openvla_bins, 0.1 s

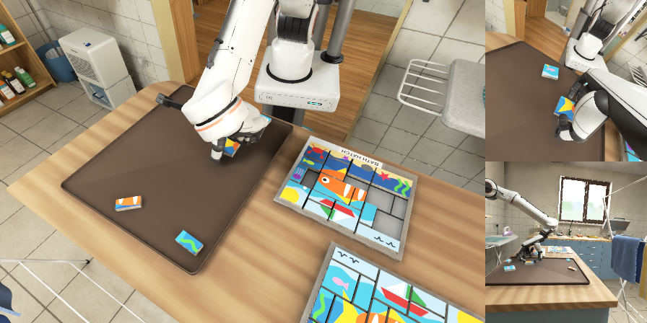R -42 -43 696, -15 55 82, 44 -70 56, 26, tips 24 33 155, 24 100 156, 9 61 96, -14 58 85, -30 57 77. Base. Camera 526, 0 -63 -78

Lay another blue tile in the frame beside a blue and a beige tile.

128 125 124 128 128 128 21 128 128 128 128 128 128 128 128 128 128 128 128 128 128 128 128 128 128
